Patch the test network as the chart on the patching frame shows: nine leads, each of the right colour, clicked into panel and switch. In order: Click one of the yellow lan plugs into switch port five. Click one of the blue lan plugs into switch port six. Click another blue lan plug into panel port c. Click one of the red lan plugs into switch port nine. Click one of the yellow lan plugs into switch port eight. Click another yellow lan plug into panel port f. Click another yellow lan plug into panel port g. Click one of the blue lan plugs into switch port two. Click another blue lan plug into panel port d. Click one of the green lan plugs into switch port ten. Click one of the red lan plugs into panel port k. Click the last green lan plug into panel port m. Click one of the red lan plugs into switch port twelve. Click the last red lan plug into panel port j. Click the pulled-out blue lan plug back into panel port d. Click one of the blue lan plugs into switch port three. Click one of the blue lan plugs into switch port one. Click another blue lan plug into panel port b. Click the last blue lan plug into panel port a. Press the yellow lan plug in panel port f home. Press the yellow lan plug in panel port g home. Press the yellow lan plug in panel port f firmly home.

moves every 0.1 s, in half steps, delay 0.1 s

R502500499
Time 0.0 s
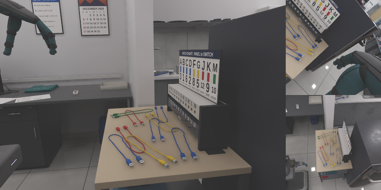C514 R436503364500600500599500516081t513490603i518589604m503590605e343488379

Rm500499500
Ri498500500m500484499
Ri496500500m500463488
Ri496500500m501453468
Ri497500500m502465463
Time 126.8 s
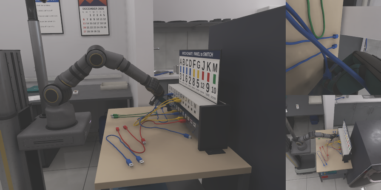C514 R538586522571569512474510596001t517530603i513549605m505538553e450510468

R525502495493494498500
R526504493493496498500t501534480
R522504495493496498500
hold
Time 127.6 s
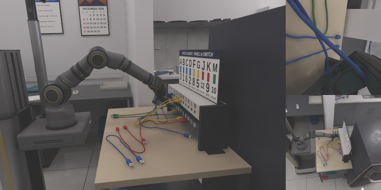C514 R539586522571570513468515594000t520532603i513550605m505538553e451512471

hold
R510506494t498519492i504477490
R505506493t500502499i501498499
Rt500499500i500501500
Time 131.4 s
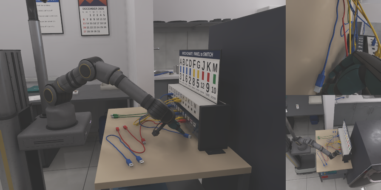C514 R542594446571570508489500599006t512526604i513553605m506536562e450521443

Rt500504500i501494500
Rt500505500i501494500
Rt500505500i500494500
Rt500505500
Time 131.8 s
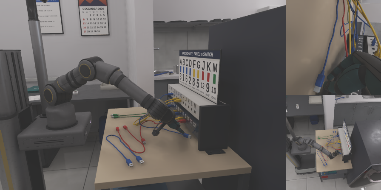C514 R542594446571570508489500599000t513530605i514547606m506536562e450521443

Rt500505500
R504500502t501504499i501495499
R508502506t501505498m500500498
R513504512
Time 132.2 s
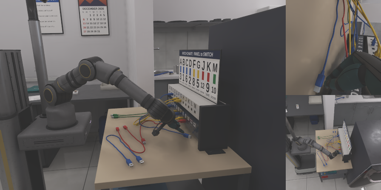C514 R542594446571570508489500599000t513533605i514543605m506536562e450521443

R518506518500498500500t500505498m500500498
R520508520i500495498m500500498
R521510519m500500498
R517512514
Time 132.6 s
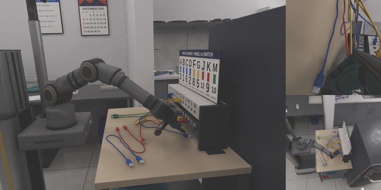C514 R545595449571570508488500599000t512534604i514543605m506536559e452524444

R515510508t501504499i501496499m500501498
R510508505
R507504502
hold
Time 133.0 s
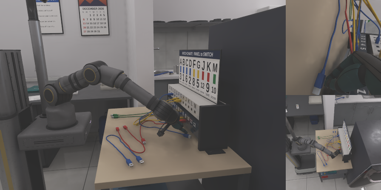C514 R547596450571570508488500599000t513534604i514543605m506537557e454526444

hold
Rt500504498
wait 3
Rt500504499
hold
R500500503i501497499
Rt501504499
hold
Rt500504498i500498499
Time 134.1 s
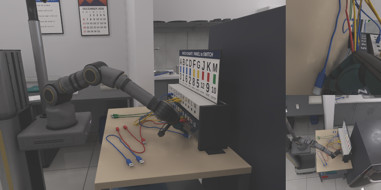C514 R547597450571570508488500599000t512533604i515541605m506537557e454527445

Rt500503498
Ri500499499m500500501
hold
R500500500
R500502500
R503506500
R503510500
R503512500
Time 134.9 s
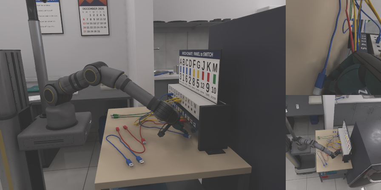C514 R547597450571570509488500599000t512532604i515540605m506537557e454527444

R503510500
R503506500
R500504500t500504499i500501500
R496504498
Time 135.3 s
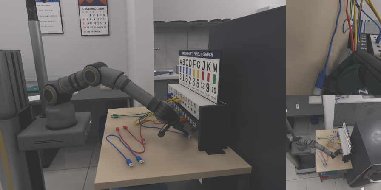C514 R547597451571570509488500599000t512531604i515540604m506537557e454527444

R489504494
R482504492
R471504485
R465502480
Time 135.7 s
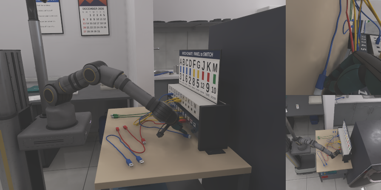C514 R546597450571570509488500599000t512531604i515540605m506537558e453526444

R459502477
R456502477t500503499
R456500477
R456500477
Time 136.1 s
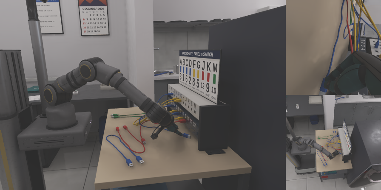C514 R540597447571570508488500599000t512531604i515540605m506537558e450522443

R456502477
R456502477
R456504477
R456504477
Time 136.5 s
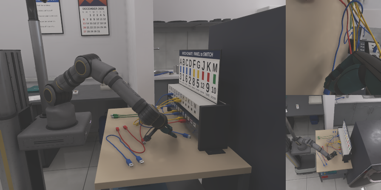C514 R533597443571570508488500599000t512531604i515540605m506537558e447518441

R455504478
R456504480
R466502485
R481502490
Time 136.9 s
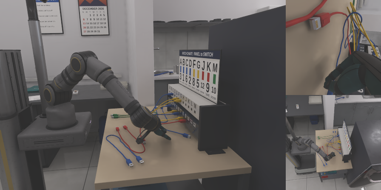C514 R526598440571570508488500599000t512531604i515540605m506537558e444515440

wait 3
Ri500501500
Ri501501500
R500496500t500499499i500505501
R500492500t500489500i499517502m500500502
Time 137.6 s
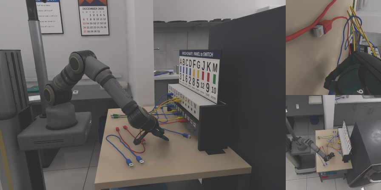C514 R524598439571570508488500599000t512531604i515540605m506537558e443515439

R498490501t500481500i499526502m500500504
R500488500t500481500i498524500m500500504
R504490502500498500500t500488500i498514499
R510490505500494500500t500496500i499505499
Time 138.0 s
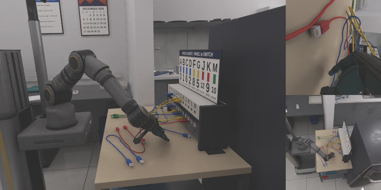C514 R524597439571570508488500599022t512516604i514563607m506537561e443514439

R519492510500490500500
R529492515500486500500i500499499
R537492518502484499500
R541490520500482497500
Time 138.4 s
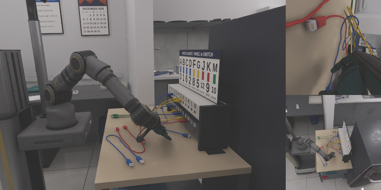C514 R526596440570570511484500599028t512511604i513567606m506537562e444515440

R541490520500480497500t501501500
R541490520500480497500
R543492519500482500500t501502500i500499500
R543496519500488500500
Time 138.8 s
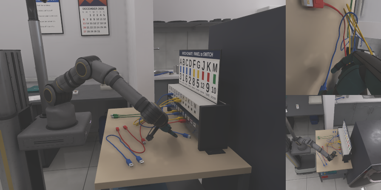C514 R533594443569570519474500597027t513512604i513566605m506537562e449521441

R543500519500492500500
R543502519
R543506519
R541508517
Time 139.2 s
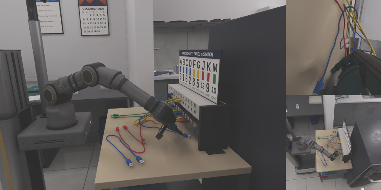C514 R539594447568570523468500595025t513513604i513565605m506537562e453528442

R536512514
R528516511
R521518509
R514516507
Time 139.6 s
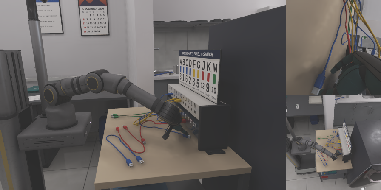C514 R545596449568570523468500595025t513513604i513565605m506537562e456535443

R508512503
hold
R502502499
hold
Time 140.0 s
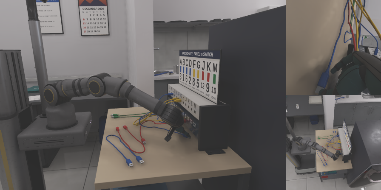C514 R547598450568570523468500595025t513513604i513565605m506537562e457538444

hold
hold
R500502500500504500500
R501504502500510500500
R501508502500514500500
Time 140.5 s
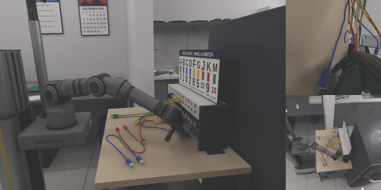C514 R547599449568570522469500595025t513513604i513565605m506537562e457539443

R500508503500518500500
R498510501500516500500
R498506501500514500500
hold
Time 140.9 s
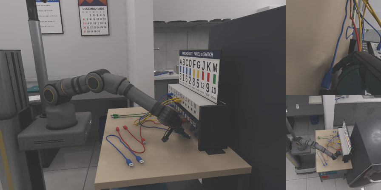C514 R547600450570570516477500597025t513513604i513565605m506537562e456534444

hold
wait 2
Rt500502500i500498500
Rt500505500i500495500
hold
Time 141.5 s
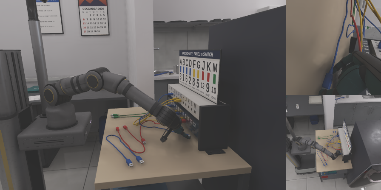C514 R547600450570570515480500598025t513514604i513565605m506537562e456532444

Ri500496500
Rt500503500i500496500
Rt500503500i500496500
Rt500503500i500496500
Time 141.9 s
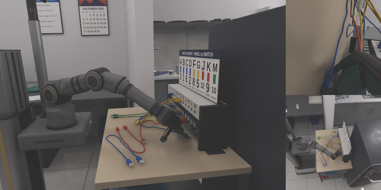C514 R547600450570570515480500598018t513518604i513560605m506537562e456532444

Rt500501500i500501500
Rt500502499i500497499
Rt500507499i500493498m500500498
Rt501510498i501490498m500500497
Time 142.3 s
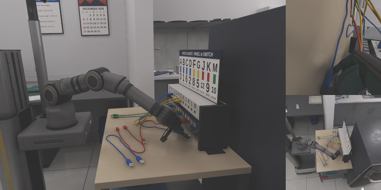C514 R547600450570570515480500598016t513519604i513558605m506537562e456532444

Ri501491498
Rt500507499i501493499m500500497
Rt499504499i500496499
Rt500505499i501496499m500500497
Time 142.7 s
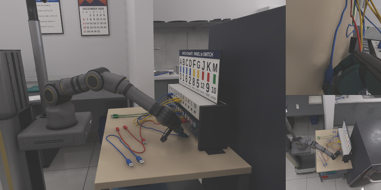C514 R547600450570570515480500598005t513526603i514550604m506537558e456532444

Rt500506499i500494499
Rt501506499i501494499m500500497
hold
Rt501507498i501493498m500500498
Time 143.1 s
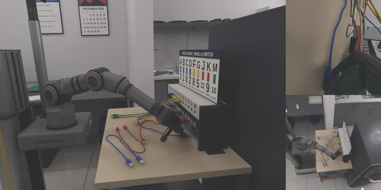C514 R547600450570570515480500598003t513527603i513549604m506537555e456532444

R497498500t501509498i501492497m500501498
R490498498t501510497i501490496
R478494495t501511497
R461492489500506500500
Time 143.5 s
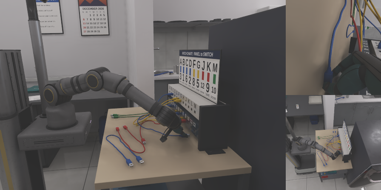C514 R547600450570570515480500598003t513528604i513549604m506538553e456532444

R447490485500516500500e461432486
R441490477500532503500t501511496i502489496
R438490474500546503500t501512496
R441492471500558506500
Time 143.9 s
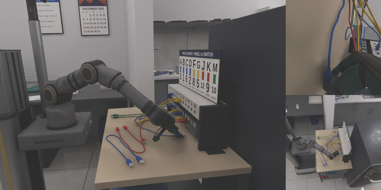C514 R540599447571569510487500599003t513528604i513549604m506538553e451523442

R444494472500564506500
R447498469501566507500
R448500471501562507500
R452506472502554506500
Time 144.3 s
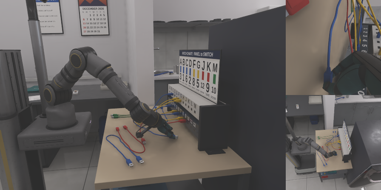C514 R531598442569571486520500598003t513528604i514549604m506538553e442510443

R459508477501546504500
R467512481500534503500
R477512486500522503500
R485510492500512503500
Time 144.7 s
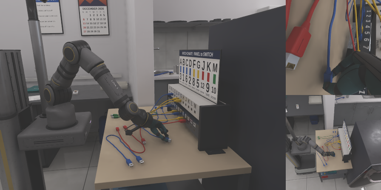C514 R524599438561573469545500589003t513528604i514549604m506538553e436504444

hold
hold
hold
hold
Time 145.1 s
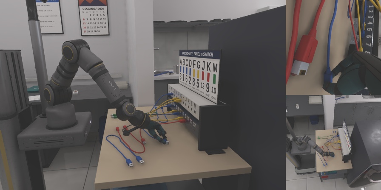C514 R522600436559573466550500587003t513528604i514549604m506538553e435504444

Rt501506498i501494498
R503498500500500497500t501500500i500499500
Rt500499500i500501500
Rt500499500i500502500
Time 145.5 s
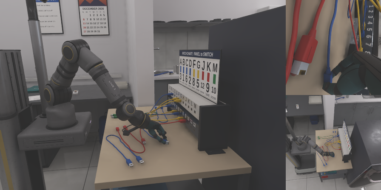C514 R522600436559573466550500587004t513527604i514549605m506538553e435504444

R500498500500500500500t500498500i500502500
Rt500497500i500502500
Ri500502500
R500500500t500499500
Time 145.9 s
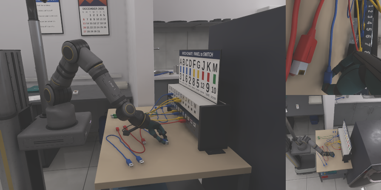C514 R522600436559573466550500586008t513524604i514552605m506538553e435504444

Rt500499500m500499502
Rt500499500i500502500m500499505
Rt500498501i499503501m500498506
Ri499503501m500499506
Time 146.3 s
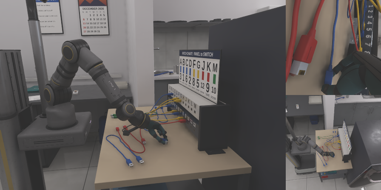C514 R522600436559573466550500586010t513523604i513554605m506537556e435504444

R500492500m500500502
R500482500i500501500m499500502
R497466500m499500502
R490450501
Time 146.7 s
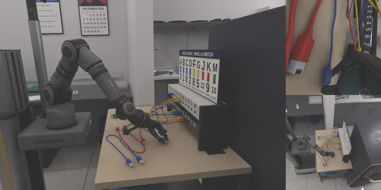C514 R522598436559573466550500587012t513522605i513557605m505536560e435503445

R487442500
R484442503m500501501
R487452503
R490464503
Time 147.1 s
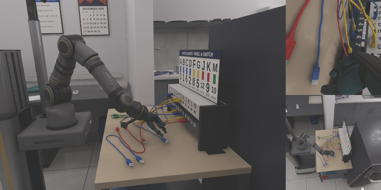C514 R520589437559573466550500586013t513522605i513557605m505536562e429498449

R493476504
R496486501
hold
hold
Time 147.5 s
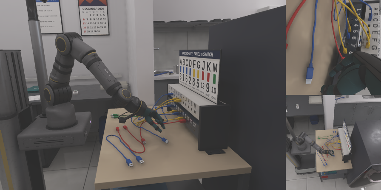C514 R519586437559573466550500586013t513522605i513557605m505537562e427496450

hold
R500478500
R500454500
R500426500
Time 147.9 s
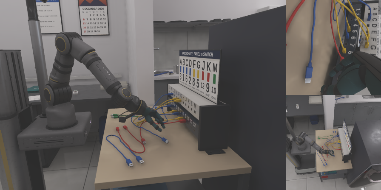C514 R519585437559573466550500586013t513522605i513557605m505537562e427496451

R501412502
R500418500
R500434500
R500460500
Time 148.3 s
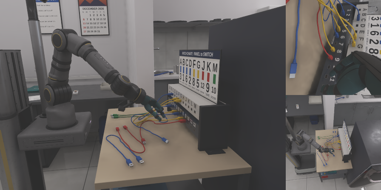C514 R519572437559573466550500587013t513522605i513557605m505537562e422492456

hold
R502492499
hold
R502498499
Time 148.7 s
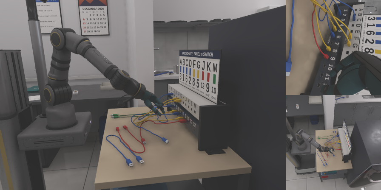C514 R519568437559573466550500587013t513522605i513557605m505537562e420491457

hold
R500500500500502500500
R500498500502504499500
R502492499504512499500
R505482496510524499500
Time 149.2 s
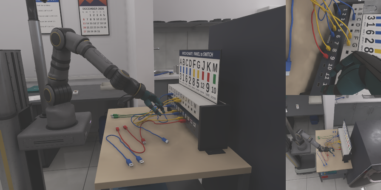C514 R519568437559573465551499586013t513522605i513557605m505537562e420491458

R506468495517538498500
R505452493527552495500e476488536
R503436492536564490500e467484544
R498422491548574485500e455484546
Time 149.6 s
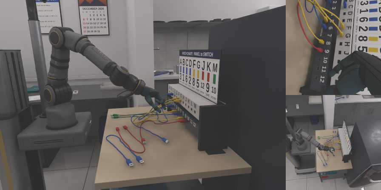C514 R519563436552576461568491573013t513522605i513557605m505537562e417490460

R491412492562582481500
R481408490577588476500
R472414492590588473500e425490517
R465428493600586472500e422494501
